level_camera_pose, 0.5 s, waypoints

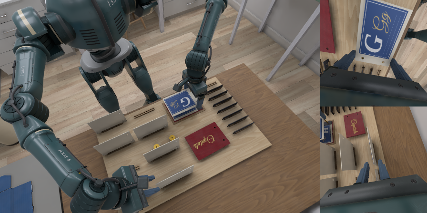R -67 566 53, 53 82 19, 42 -6 -91, 26. L 90 628 409, 1 100 0, -41 1 91, 99. Base. Camera 700, -7 86 50, 100 8 0
R483641263553582519542494409026 L523657352501600500459501591099 B500500500

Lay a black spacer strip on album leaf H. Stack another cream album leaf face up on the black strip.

L525659353501600500459501591094
